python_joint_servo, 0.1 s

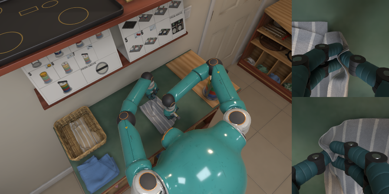R joints 92 51 -89 126 81 -87 -1, 333 -144 87, 3 -21 -98, -10 97 -21, 0, tips 0 -16 143, 12 -6 143, -12 -6 144. L joints 91 7 -68 49 83 -76 155, 524 -138 85, 2 -22 -98, 12 -97 22, 0, tips 0 8 144, 12 -5 147, -12 -4 145. Torso joints 479. Base. Camera -70 280 1148, 48 -29 -83, -55 -84 -3
right.servo_j([1.598, 0.891, -1.545, 2.202, 1.421, -1.513, -0.017])
right.gripper.move(0.000)
right.move_thumb(0.000, -0.016, 0.143)
right.move_index(0.012, -0.006, 0.143)
right.move_middle(-0.012, -0.006, 0.144)
left.servo_j([1.593, 0.121, -1.192, 0.848, 1.451, -1.328, 2.700])
left.gripper.move(0.000)
left.move_thumb(0.000, 0.008, 0.144)
left.move_index(0.012, -0.005, 0.147)
left.move_middle(-0.012, -0.004, 0.145)
torso.move(0.479)
base.move(0.000, 0.000, 0.000)

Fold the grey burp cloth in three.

right.move_thumb(0.000, 0.007, 0.131)
right.move_index(0.012, -0.023, 0.132)
right.move_middle(-0.012, -0.023, 0.132)
left.servo_j([1.594, 0.116, -1.191, 0.841, 1.452, -1.328, 2.693])
left.move_thumb(0.000, -0.020, 0.127)
left.move_index(0.012, 0.019, 0.133)
left.move_middle(-0.012, 0.016, 0.134)
